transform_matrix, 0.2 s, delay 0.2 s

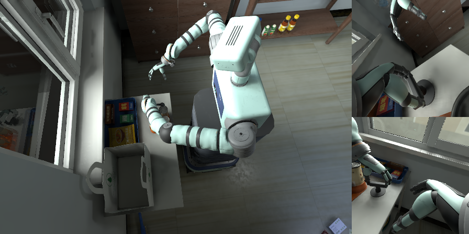R 361 -327 110, 7 50 -86, 99 -14 0, 81, tips 12 -8 104, 18 87 105, 3 87 105. L 438 -188 50, 0 -1 -100, -27 96 -1, 56, tips 13 -4 105, 18 -72 105, 3 -73 105. Base. Camera 341 417 1277, -5 -37 -93, -99 13 0
right matrix: 0.121 0.990 0.070 0.361 0.853 -0.140 0.503 -0.327 0.508 -0.002 -0.861 0.110; gripper: 0.081; thumb: 0.012 -0.008 0.104; index: 0.018 0.087 0.105; middle: 0.003 0.087 0.105
left matrix: -0.963 -0.270 0.001 0.438 -0.270 0.963 -0.005 -0.188 0.001 -0.005 -1.000 0.050; gripper: 0.056; thumb: 0.013 -0.004 0.105; index: 0.018 -0.072 0.105; middle: 0.003 -0.073 0.105
base: 0.000 0.000 0.000

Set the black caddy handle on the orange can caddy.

right matrix: -0.009 0.998 -0.066 0.380 0.805 0.046 0.591 -0.292 0.593 -0.048 -0.804 0.100; middle: 0.004 0.087 0.105
left matrix: -0.964 -0.266 0.002 0.438 -0.266 0.964 -0.005 -0.188 0.000 -0.006 -1.000 0.107; gripper: 0.041; thumb: 0.015 -0.036 0.100; index: 0.017 -0.049 0.102; middle: 0.003 -0.060 0.103
